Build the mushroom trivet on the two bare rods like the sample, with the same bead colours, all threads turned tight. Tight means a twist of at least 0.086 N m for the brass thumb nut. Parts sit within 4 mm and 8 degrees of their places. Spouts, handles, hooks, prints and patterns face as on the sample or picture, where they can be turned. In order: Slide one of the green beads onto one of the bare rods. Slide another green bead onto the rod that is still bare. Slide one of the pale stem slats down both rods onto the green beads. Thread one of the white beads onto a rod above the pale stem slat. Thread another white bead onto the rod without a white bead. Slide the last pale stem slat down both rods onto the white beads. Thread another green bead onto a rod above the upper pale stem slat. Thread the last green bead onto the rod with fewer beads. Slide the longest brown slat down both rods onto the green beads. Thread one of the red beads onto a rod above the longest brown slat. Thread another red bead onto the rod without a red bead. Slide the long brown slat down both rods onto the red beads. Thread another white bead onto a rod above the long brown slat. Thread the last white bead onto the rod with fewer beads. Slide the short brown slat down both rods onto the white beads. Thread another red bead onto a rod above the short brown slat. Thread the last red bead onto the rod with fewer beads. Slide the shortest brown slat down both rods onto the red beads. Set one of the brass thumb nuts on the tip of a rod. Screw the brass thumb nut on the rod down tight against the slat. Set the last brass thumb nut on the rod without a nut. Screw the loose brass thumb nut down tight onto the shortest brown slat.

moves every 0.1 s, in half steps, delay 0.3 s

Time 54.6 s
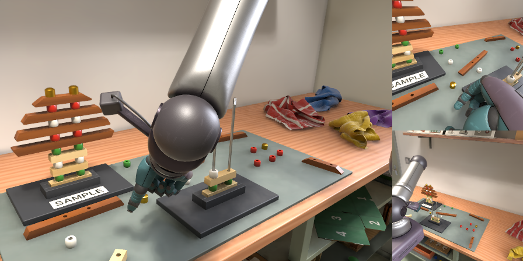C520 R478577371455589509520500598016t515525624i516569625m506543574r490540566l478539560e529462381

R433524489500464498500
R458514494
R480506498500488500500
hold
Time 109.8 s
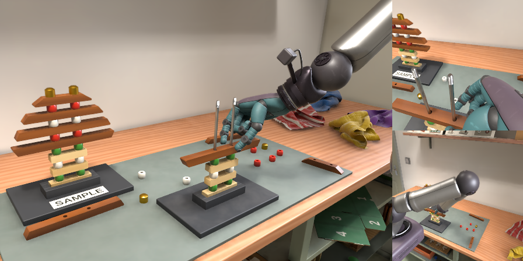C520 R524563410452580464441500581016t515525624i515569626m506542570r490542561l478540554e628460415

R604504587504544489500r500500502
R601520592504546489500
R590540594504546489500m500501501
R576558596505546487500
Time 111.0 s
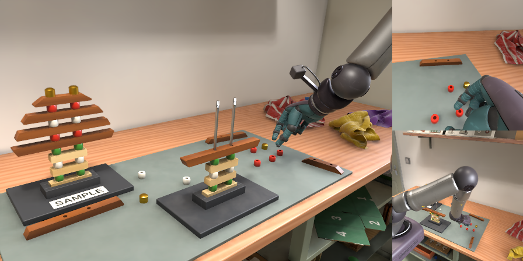C520 R560578452456590501503501600017t515525624i515569626m506543574r490540566l479539560e628457413

R507506505500500500500
R502500500
hold
hold
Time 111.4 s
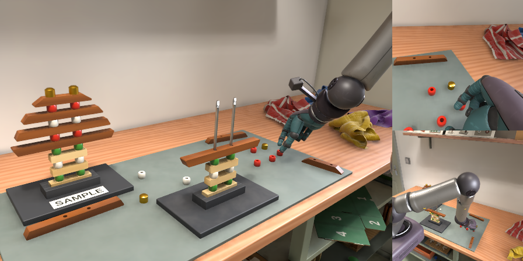C520 R566585461458591504510500599017t515525624i515569626m506543574r490540566l479539560e628462416

R486510499
R474524499502500500500
R467536500
R472540499
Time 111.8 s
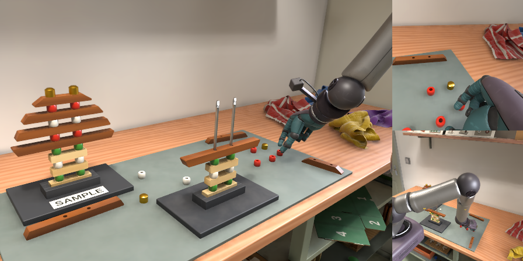C520 R566585461458591504510500599017t515525624i515569626m506543574r490540566l479539560e628463416

R484534499
R492526499
R496516497
hold
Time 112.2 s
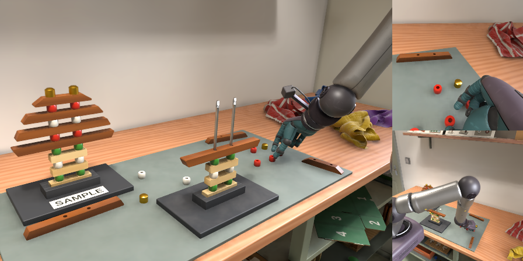C520 R562591462458591504510500599017t515525624i515569626m506543574r490540566l479539560e625468419

hold
hold
hold
hold
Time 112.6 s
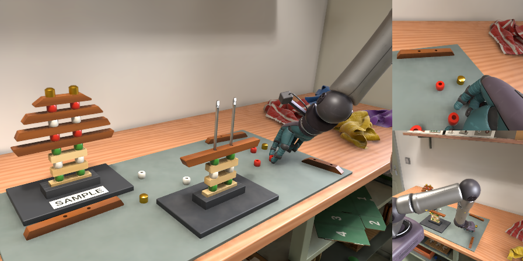C520 R561593462458591504510500600017t515525624i515569626m506543574r490540566l479539560e624471420

Rt500505500i500494500
hold
Rt500505500i500493500
Rt499504500i500493500
Rt500504500i501493500
Rt500504500i501493500
Rt501503499i501495498
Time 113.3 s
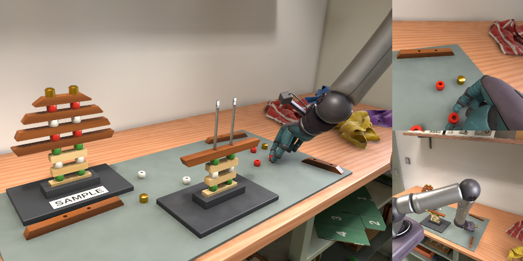C520 R561593462458591504510500599009t515529624i515564626m506544574r490540566l479539560e624471420

Rt501508497i501492496m500500497r500500498l500500498
R500496498t501511497i501490496r500500497
R499486496t501511497m500500497l501500497
R496470489m500500497r500500497
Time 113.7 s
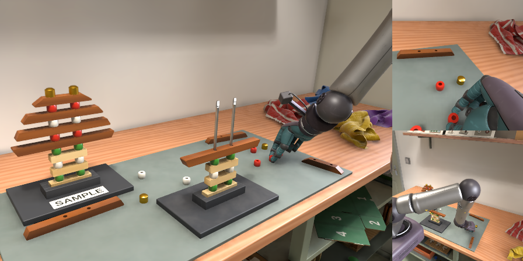C520 R561593462458591505510500599006t515530625i516559627m506544574r490540566l479539560e624471420

R488446479500502500500i502489497m500500497r500500497l501501498
R478424467500504500500m500500497l500500498
R460404452500518500500m500500497r500500497l500500498e446404474
R445394437500530500500
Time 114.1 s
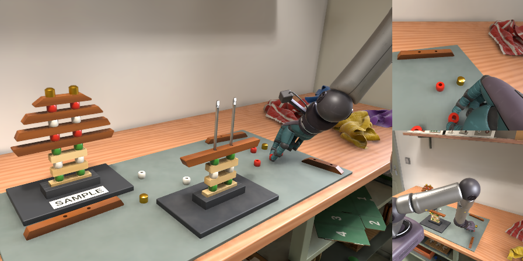C520 R561592462458591504510500599005t515531624i516559626m506544571r490540563l479539557e624470420

R433392424500542500500m500500497r500501497l500501498
R426394417500548500500
R423396412498550500500i501490496m500500497r500501498l500501498
R421396412498550498500e391416439
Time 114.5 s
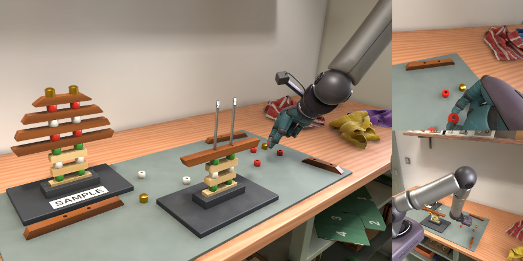C520 R556579456458590508517500598005t515531624i516559626m506544567r490540560l479540554e617456416

R421394414498550498500m500501498r499501498l500501498e404426435
R423394414500550498500
R421394414500550500500
R421398410500550500500
